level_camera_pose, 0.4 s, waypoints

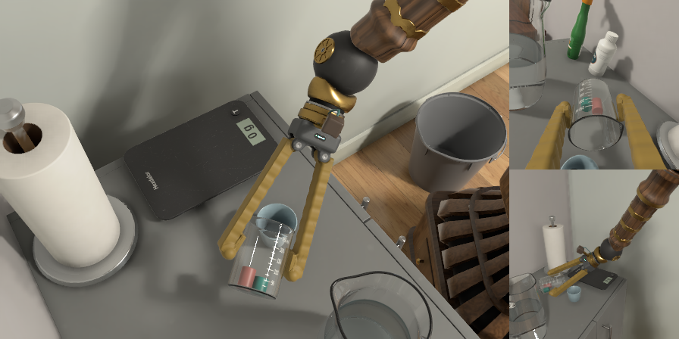R 2 733 325, -40 55 -73, -89 -44 15, 86. Camera 844, -1 83 55, 100 1 0
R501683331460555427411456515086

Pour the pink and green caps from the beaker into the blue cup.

R502684336456529415415455528076
